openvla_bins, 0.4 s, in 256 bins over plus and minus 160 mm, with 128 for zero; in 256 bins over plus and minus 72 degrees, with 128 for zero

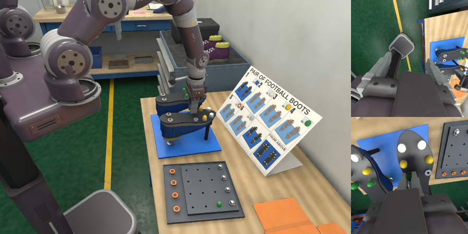R 72 -34 931, -3 79 62, 19 61 -77, 14. L -295 -352 974, -3 79 62, 99 12 -11, 94. Base. Camera 724, 3 -79 -62

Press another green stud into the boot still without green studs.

126 134 132 128 128 128 0 127 128 128 128 128 128 255 128 128 128
